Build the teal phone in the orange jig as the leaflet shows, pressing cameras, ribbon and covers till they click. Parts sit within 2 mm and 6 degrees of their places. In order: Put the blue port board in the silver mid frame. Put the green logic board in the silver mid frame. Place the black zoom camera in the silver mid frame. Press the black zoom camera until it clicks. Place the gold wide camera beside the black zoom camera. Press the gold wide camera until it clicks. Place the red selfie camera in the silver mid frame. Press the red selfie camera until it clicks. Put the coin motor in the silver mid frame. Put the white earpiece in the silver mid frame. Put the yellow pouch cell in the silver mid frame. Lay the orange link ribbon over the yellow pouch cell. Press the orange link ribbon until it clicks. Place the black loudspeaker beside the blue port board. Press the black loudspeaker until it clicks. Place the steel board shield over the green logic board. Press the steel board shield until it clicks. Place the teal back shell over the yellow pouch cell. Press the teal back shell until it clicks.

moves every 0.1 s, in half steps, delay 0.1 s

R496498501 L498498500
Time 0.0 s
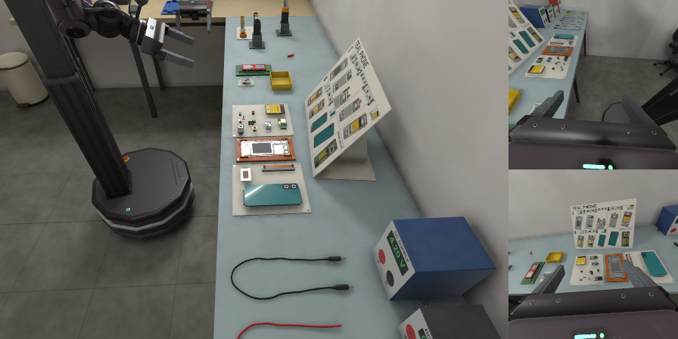C546 R460593454588546515513507401110e408504400 L443619553504553416400502497110e385532641

B500498499
B501494498
B502488497
B502481495
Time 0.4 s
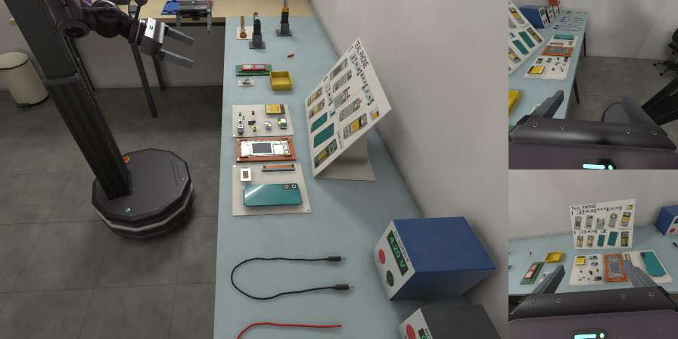C546 R460593452588546514512507401110e408504399 L443619552503553415400502498110e386532639

L499500496 B503475492
R501502494 B504469490
B505464489
B505459488
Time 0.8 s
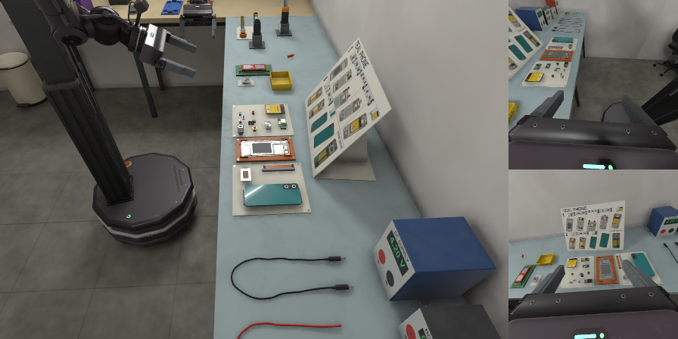C546 R464593438588546512509507401110e410504388 L449619539501553415400502500110e393532629

B505455486
B506452485
B506448484
B506445483
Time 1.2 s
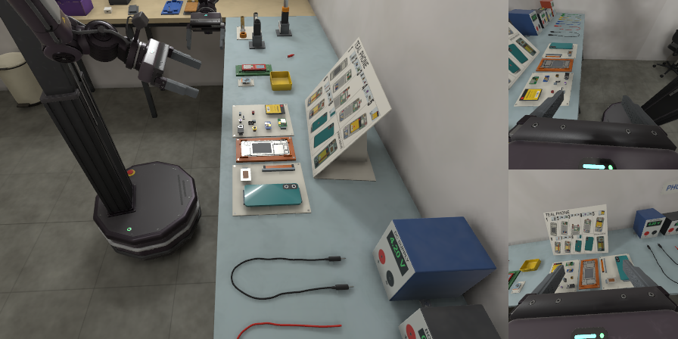C546 R469593415589546508505507400110e413504368 L459619515497553415400502505110e406532609

B507443483
B507441482
B507440481
B507440481
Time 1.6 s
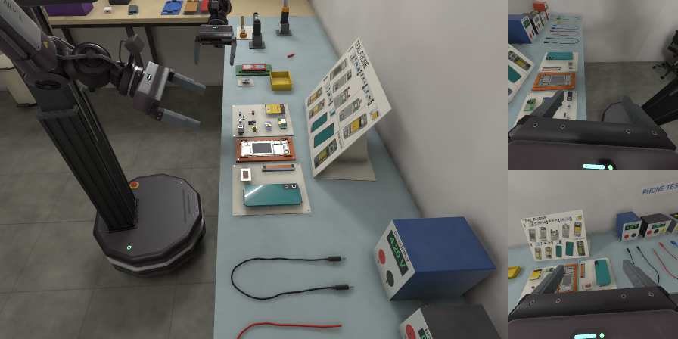C546 R474593384589546503500507400110e416504341 L470619485493553416401502510110e422532583

B507440482
B507440482
B507442483
B507445483
